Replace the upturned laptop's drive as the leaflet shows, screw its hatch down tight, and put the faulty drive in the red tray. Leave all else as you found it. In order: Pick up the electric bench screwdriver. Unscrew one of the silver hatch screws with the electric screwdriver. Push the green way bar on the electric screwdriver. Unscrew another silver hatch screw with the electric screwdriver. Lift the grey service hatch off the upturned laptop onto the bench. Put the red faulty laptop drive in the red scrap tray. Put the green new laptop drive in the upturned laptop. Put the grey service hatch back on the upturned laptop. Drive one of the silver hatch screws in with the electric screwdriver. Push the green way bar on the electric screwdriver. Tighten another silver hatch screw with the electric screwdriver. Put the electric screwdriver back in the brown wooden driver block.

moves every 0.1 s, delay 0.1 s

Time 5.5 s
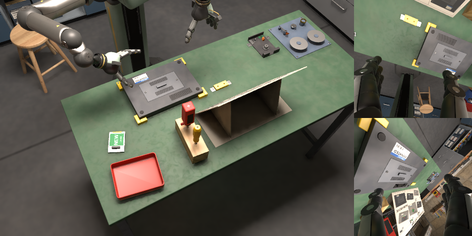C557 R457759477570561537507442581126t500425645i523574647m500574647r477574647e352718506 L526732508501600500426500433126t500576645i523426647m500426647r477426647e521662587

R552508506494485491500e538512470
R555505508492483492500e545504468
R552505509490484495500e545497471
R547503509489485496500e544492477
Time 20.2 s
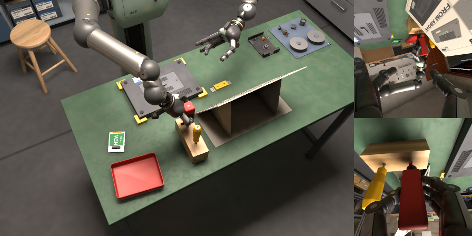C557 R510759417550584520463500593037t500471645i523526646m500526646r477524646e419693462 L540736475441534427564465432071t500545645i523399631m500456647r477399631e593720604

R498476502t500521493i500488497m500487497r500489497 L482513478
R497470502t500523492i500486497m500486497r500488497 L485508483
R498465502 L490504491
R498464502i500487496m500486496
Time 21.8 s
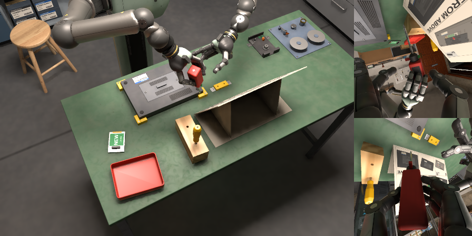C557 R518736447560579490555468577036t500471645i523525647m500525647r477523646e402692460 L533742465441534426565465432071t500545645i523399631m500456647r477399631e594722593

hold
hold
R499499501500500500500
R499499501
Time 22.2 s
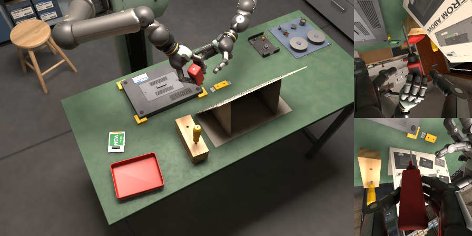C557 R519737449561579489558465573036t500471645i523525647m500525647r477523646e402693460 L533742465441534427565465432071t500545645i523399631m500456647r477399631e594722593

hold
hold
L498499500
L494501495500500499500
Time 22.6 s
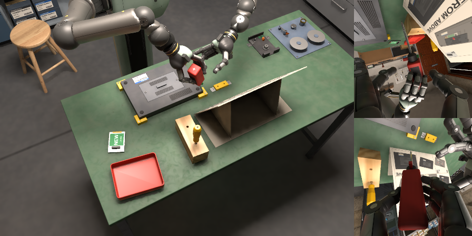C557 R519737449561579489558465573036t500471645i523525647m500525647r477523646e402693460 L533742465441534426565465432071t500545645i523399631m500456647r477399631e594722593

L489503488500501498500
L484506481499501497500
L481508477
L483508480
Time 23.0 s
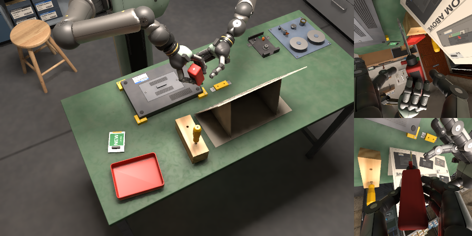C557 R519737449561579489559465573036t500471645i523525647m500525647r477523646e402693460 L528744459442535427563463432071t500545645i523399631m500456647r477399631e593723586

L487505487
L493502494
hold
hold
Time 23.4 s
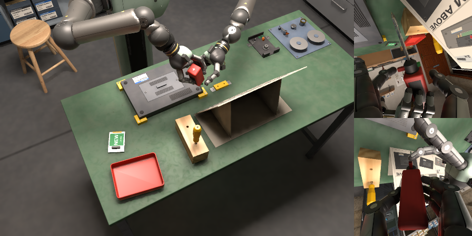C557 R519737449561579489558465573036t500471645i523525647m500525647r477523646e402693460 L524747453442535427563462432071t500545645i523399631m500456647r477399631e592725578

hold
Lt500489500m500509500
Lt500486500m500511500
Lm500511500
Lm500511500
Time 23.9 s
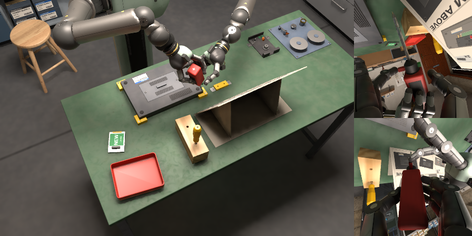C557 R519737449561579489558465573036t500471645i523525647m500525647r477523646e402693460 L524747453442535427563462432060t500539645i523399631m500461647r477399631e592725578

Lm500512499
Lt500496500m500513499
Lt500493499m500512498
Lt500495500
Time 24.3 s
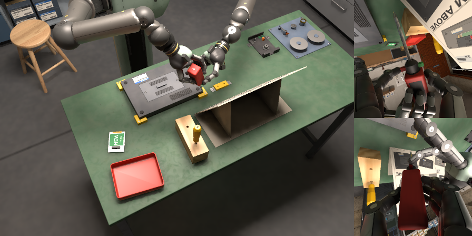C557 R519737449561579489558465573036t500471645i523525647m500525647r477523646e402693460 L524747453442535427563462432045t500532645i523399631m500469647r477399631e592725578

Lt500496499m500507498
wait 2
Lt500506499i500499499m500497499r500499499
Lt500497498i500502502m500511496r500502502
Lt500489496i500505504m500522492r500505504
Lt500489497i500507505m500520494r500507505
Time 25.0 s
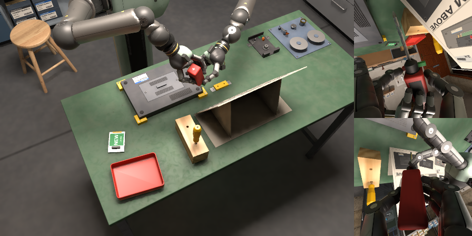C557 R519737449561578489558465573036t500471645i523525647m500525647r477523646e402693460 L524747453442535427563462432042t500532644i523401632m500472645r477401632e592725578

L502497504t500491496i500507505m500515494r500507505e501495500
L505495509t500492497i500507505m500513495r500507505
R496498504499502502500 L511491516t500493497i500507504m500511496r500507504
R492497511497504503500 L517488523t500494497i500507504m500505497r500507504
